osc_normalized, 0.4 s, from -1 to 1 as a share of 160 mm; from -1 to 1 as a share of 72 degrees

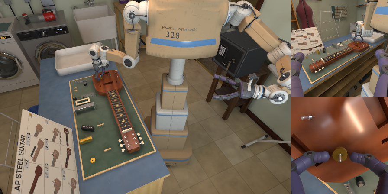R -45 -566 56, 0 0 -100, 97 -23 0, 33, tips 0 -25 129, 0 25 131. L 380 128 372, -25 -97 -7, -97 25 0, 126, tips 0 75 146, 0 -74 147. Base. Camera 967 -168 888, -70 -4 -71, -5 100 -1

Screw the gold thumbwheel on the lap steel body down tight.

[0.000, 0.000, 0.000, -0.001, 0.001, 0.646, 0.72, 0.000, 0.037, 0.003, 0.000, -0.053, 0.000, 0.000, 0.000, 0.000, 0.000, 0.000, 0.000, -1.00, 0.000, 0.000, 0.000, 0.000, 0.000, 0.000, 0.000, 0.000, 0.000]
